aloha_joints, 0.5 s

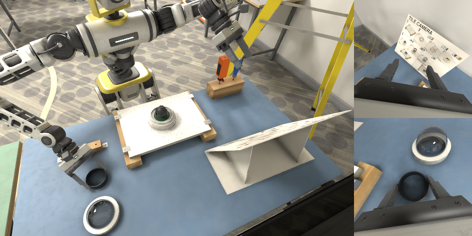R joints 35 85 -70 120 -144 22 42, 421 -310 24, 65 28 -71, 40 -92 0, 76. L joints 129 68 -103 129 67 -90 -102, 453 305 339, 72 26 -64, 34 -94 0, 72. Torso joints 408. Base. Camera 814 -197 705, -54 34 -77, 53 85 1
[2.245, 1.186, -1.790, 2.258, 1.163, -1.568, -1.782, 0.65, 0.611, 1.485, -1.217, 2.100, -2.521, 0.392, 0.726, 0.69, 0.408, 0.000, 0.000, 0.000]

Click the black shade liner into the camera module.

[2.245, 1.187, -1.790, 2.259, 1.162, -1.568, -1.782, 0.65, 0.661, 1.523, -1.197, 2.156, -2.354, 0.422, 0.580, 0.60, 0.408, 0.000, 0.000, 0.000]
